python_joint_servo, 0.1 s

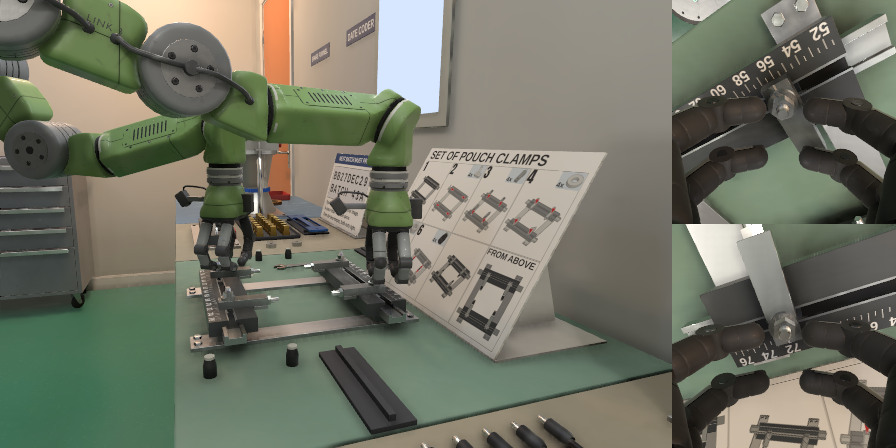R joints -11 31 28 29 34 -108 -28, 632 -88 55, 0 0 -100, 28 96 0, 22, tips 18 -19 131, 18 19 130, -18 18 130, -18 -18 130. L joints -22 -24 49 81 130 134 31, 401 69 54, 0 0 -100, 52 85 0, 22, tips 19 19 131, 18 -19 131, -18 -18 131, -18 19 131. Torso joints 762. Base. Camera 323 -712 273, 33 93 -18, 94 -33 1
right.servo_j([-0.200, 0.548, 0.496, 0.512, 0.597, -1.879, -0.483])
right.gripper.move(0.022)
right.move_thumb(0.018, -0.019, 0.131)
right.move_index(0.018, 0.019, 0.130)
right.move_middle(-0.018, 0.018, 0.130)
right.move_ring(-0.018, -0.018, 0.130)
left.servo_j([-0.389, -0.416, 0.854, 1.414, 2.272, 2.342, 0.541])
left.gripper.move(0.022)
left.move_thumb(0.019, 0.019, 0.131)
left.move_index(0.018, -0.019, 0.131)
left.move_middle(-0.018, -0.018, 0.131)
left.move_ring(-0.018, 0.019, 0.131)
torso.move(0.762)
base.move(0.000, 0.000, 0.000)

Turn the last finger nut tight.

right.servo_j([-0.214, 0.581, 0.438, 0.541, 0.602, -1.889, -0.942])
left.servo_j([-0.363, -0.381, 0.779, 1.474, 2.247, 2.379, 0.971])
left.move_index(0.018, -0.020, 0.131)
left.move_middle(-0.018, -0.019, 0.131)
